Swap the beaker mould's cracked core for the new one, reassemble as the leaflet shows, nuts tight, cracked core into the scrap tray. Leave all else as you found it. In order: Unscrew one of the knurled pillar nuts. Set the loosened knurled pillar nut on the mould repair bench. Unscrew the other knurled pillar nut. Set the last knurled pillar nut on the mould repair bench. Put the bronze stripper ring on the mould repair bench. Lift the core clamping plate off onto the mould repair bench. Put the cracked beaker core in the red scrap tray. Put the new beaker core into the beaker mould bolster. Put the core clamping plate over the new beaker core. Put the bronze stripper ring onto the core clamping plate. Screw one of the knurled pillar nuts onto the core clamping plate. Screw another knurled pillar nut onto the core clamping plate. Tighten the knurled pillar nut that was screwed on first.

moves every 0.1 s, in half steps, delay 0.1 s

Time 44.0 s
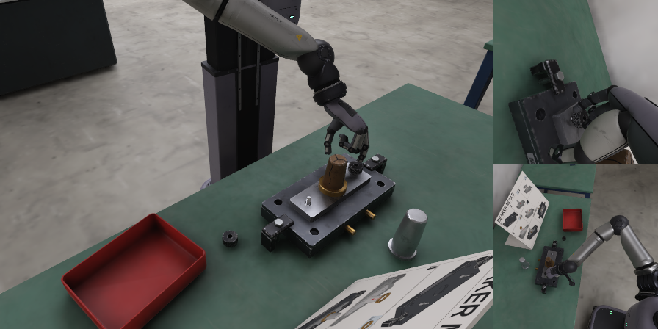C539 R548610396488597479586500448030t513510604i514567605m506536562r492534555e467531426

R497500470i499502500
R502498466i500505500
R503498462i499510501
R510500454i498514501
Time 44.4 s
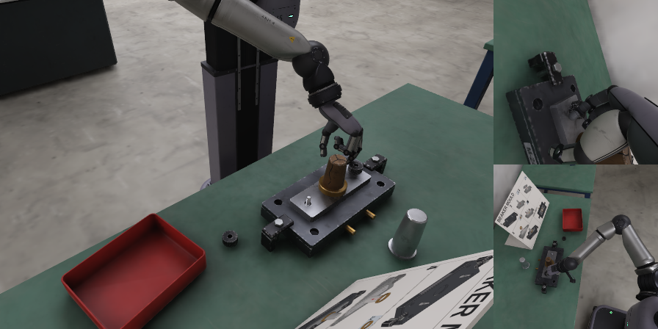C539 R547609393488597479586500449024t513510604i515556604m506536562r492534555e467532425

R520502456i497519501
R530504474i497523501
R533504499i498524500
R521502523i499514499
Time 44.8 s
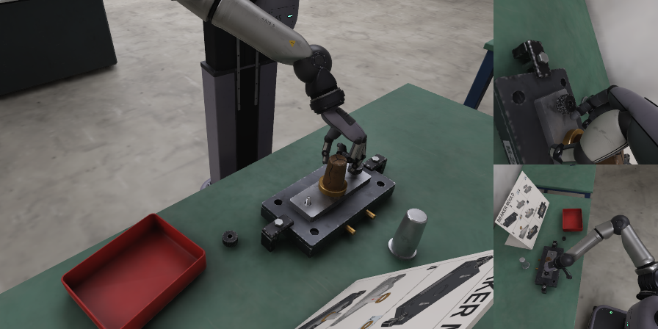C539 R549610387488597480586500448032t513510604i512572605m506536562r492534555e471532425

R505496534i501498500
R497496528i501491501
Ri501490501
Ri501490501
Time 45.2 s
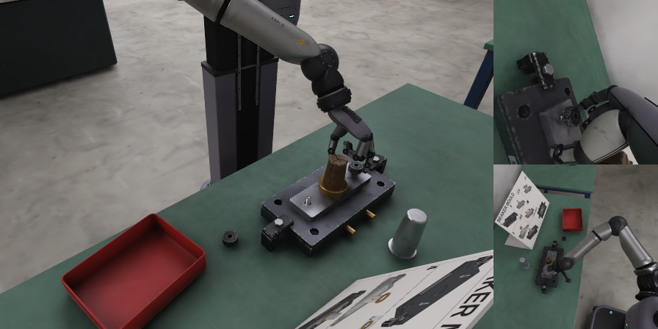C539 R551609390488597479585500448035t513510604i511578604m506536562r492534555e471531425

Ri502488501
Ri502487500
Ri502485500
Ri502484500
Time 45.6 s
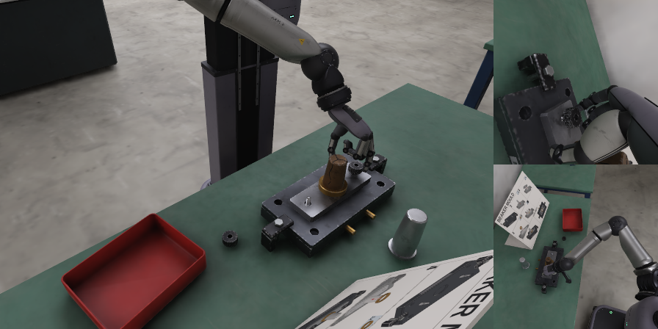C539 R551609390488597479585500448034t513510604i512577605m506536562r492534555e471531425

Ri502482500
Ri502481499
Ri502480499
R497500517i502479499
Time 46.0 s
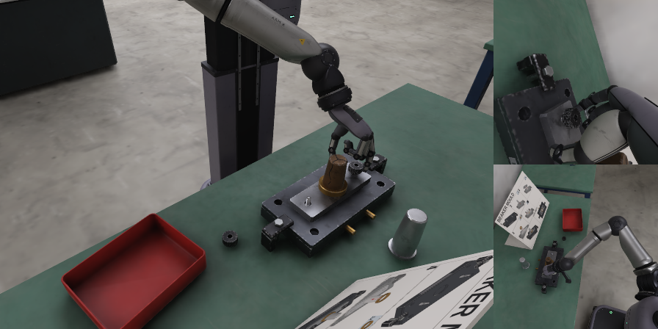C539 R551609390488597479586500448033t513510604i513575605m506536562r492534555e471531425

R497500528i502478499
R487500539i502477498
R477500540i501476498
R470500522i500481497
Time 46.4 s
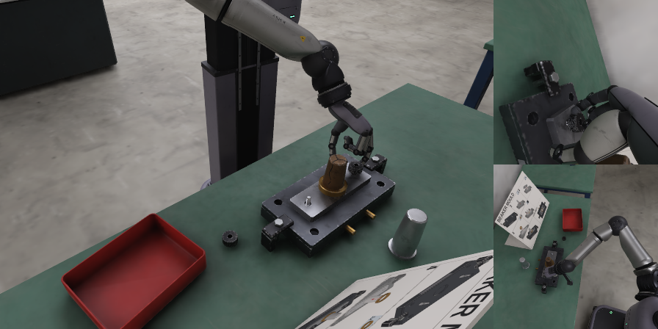C539 R550609395488597479586500448025t513510604i515559605m506536562r492534555e469531425

R476500501i499498500
R489500484i498513502
R499498471i498515502
R502498466i499511501
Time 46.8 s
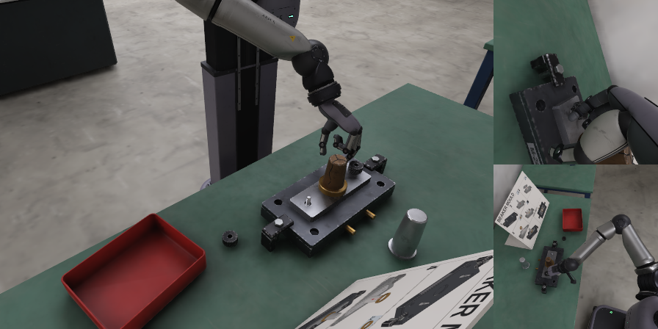C539 R547610394488597480586500448025t513510604i514559605m506536562r492534555e467531426

R500498462i499510500
R508498456i498514500
R520500456i497519501
R530502471i497523501
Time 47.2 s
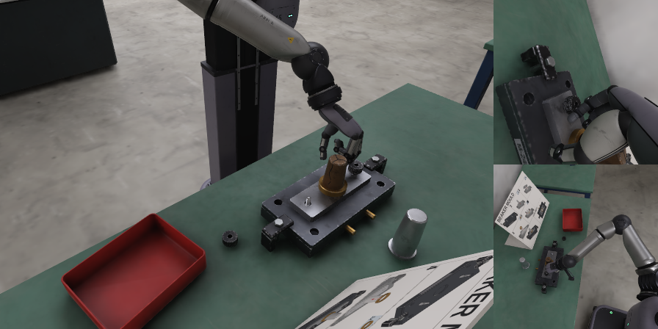C539 R547609388488597479585500448023t513510604i513555604m506536562r492534555e469531425

R533504497i498525500
R522502521i500516498
R505498534i501499500
R497496538i501492501
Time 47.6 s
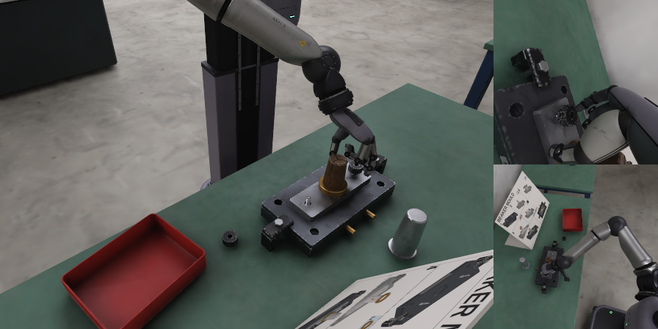C539 R551609389487597479586500448035t513510604i512579604m506536562r492534555e472531425

R497498538i501490501
R495500539i501489501
R484500542i501486501e476504504
R476498527i501484501e472510504
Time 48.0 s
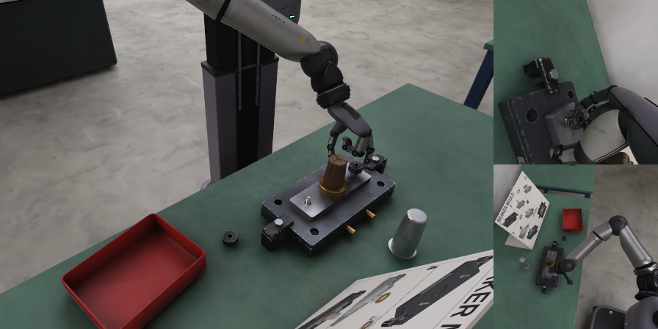C539 R551609395488597479586500449035t513510604i513577605m506536562r492534555e470531425

R474498508i501484500e474506505
R483498482i500488500
R496498469i500501500
R503498464i499506500
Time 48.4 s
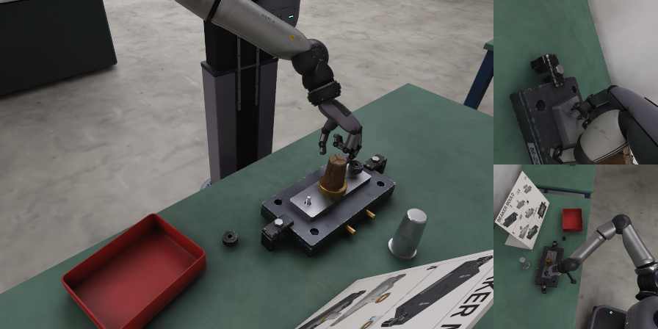C539 R547609394488597479586500448026t513510604i514560605m506536562r492534555e467531426

R502498463i499509500
R508500456i498514501
R518502455i497519501
R528504473i497523501
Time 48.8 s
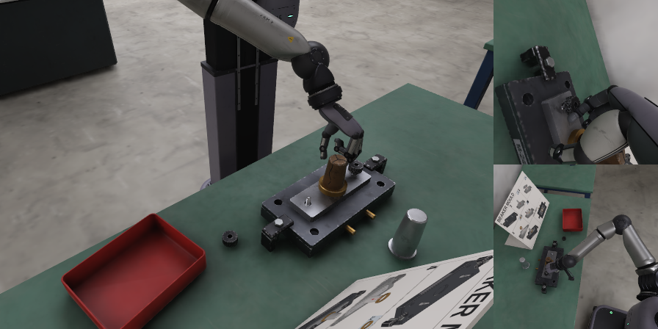C539 R547608388488597479585500448023t513510604i514555604m506536562r492534555e468531425

R533504497i497525501
R522502521i499516499
R506498532i501499500
R497498538i502491501
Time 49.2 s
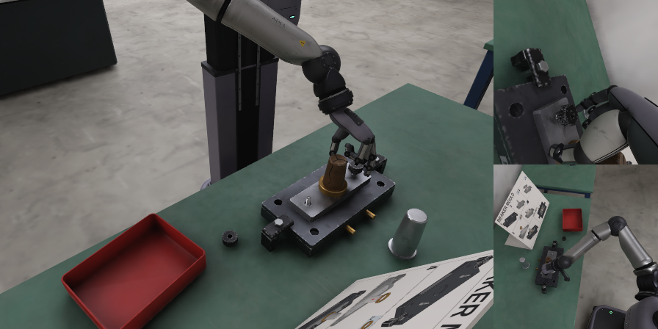C539 R551609389487597479586500448035t513510604i511579605m506536562r492534555e472531425

R499498539
R494498541i501490501
R485498543i501487500
R475498525i500486500
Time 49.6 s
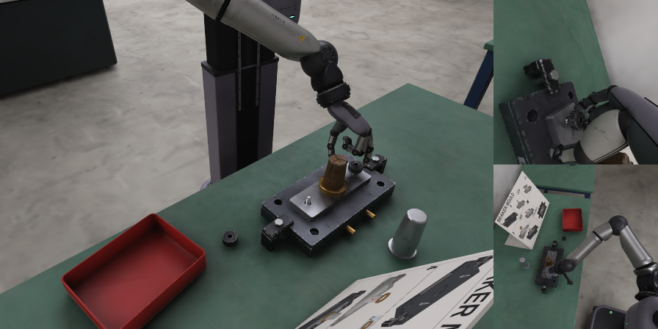C539 R551609395488597479586500449033t513510604i513574605m506536562r492534555e470531425

R475500503i500489499
R486500482i500498500
R497500470i500503500
R502498466i500505501
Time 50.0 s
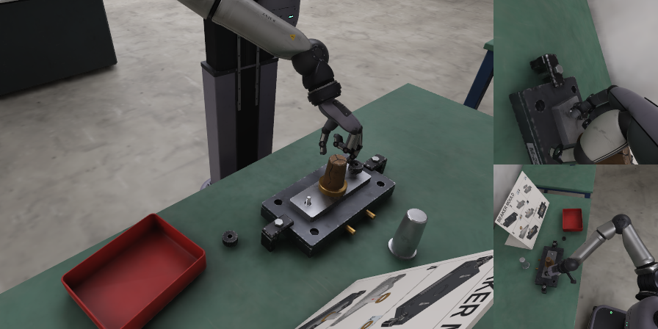C539 R547609394488597479586500448026t513510604i514561605m506536562r492534555e467531426

R503500462i499509501
R508502456i498513501
R518504455i497518501
R528504473i497522501
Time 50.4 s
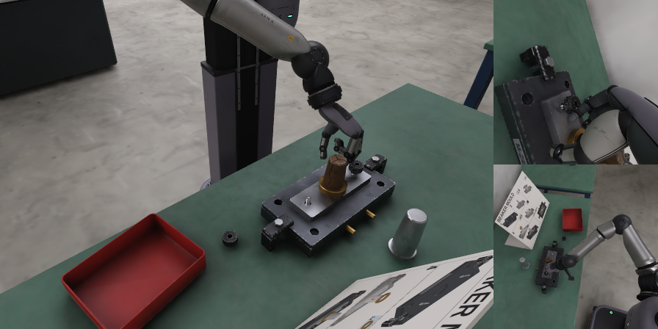C539 R547609388488597479585499448025t513510604i513558605m506536562r492534555e469530426

R534504498i498521500
R520500522i500506499e507504497
R505496534i501496500
R497498528i502492500
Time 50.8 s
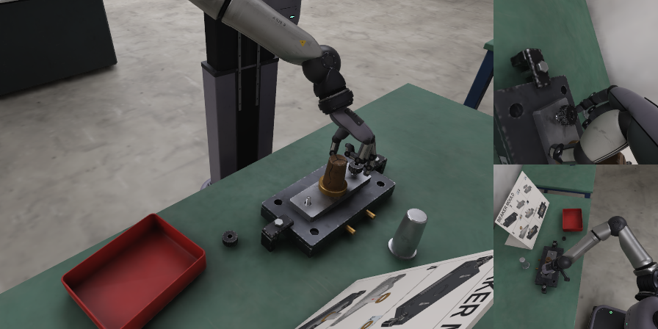C539 R551609389487597479586500448034t513510604i512575605m506536562r492534555e472531425

hold
Ri501491500
Ri501489501
Ri501488501
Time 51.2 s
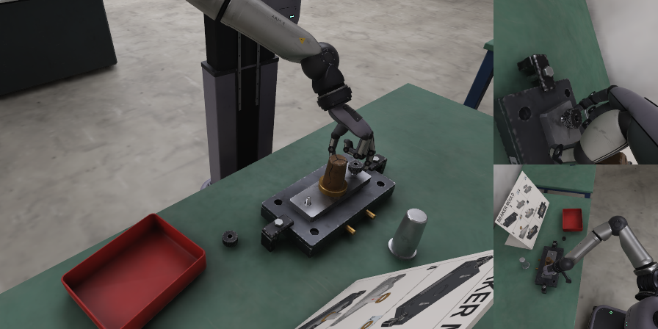C539 R551609391488597479586500448034t513510604i512576605m506536562r492534555e471531425

Ri501487500
Ri501485500
Ri500484500
Ri500484499
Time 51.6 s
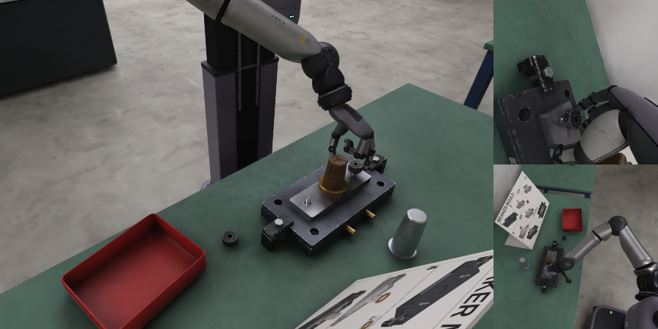C539 R551609391488597479586500449033t513510604i513574605m506536562r492534555e471531425

Ri500483499
R497502501506502499500t500504500i500496500
R504502493517504492500i501500500
R512502484528504485500t500504500
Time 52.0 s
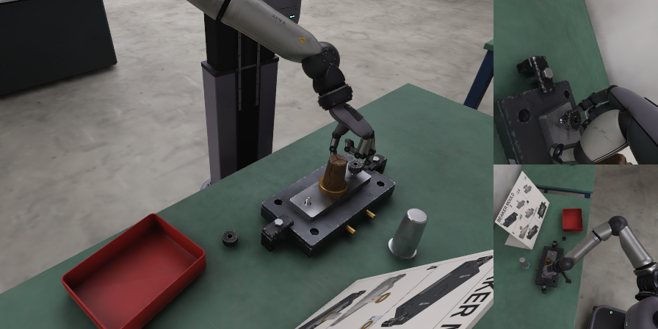C539 R552609391489598482585500448031t513512604i512574605m506536562r492534555e471531425

R519502477533506481500t499504500
R523498479529504480500t500501500i500496500
R517496484518504485500t500510499i500487500m500500499r500500499
Rt500501500i499497500m499500500r500500501
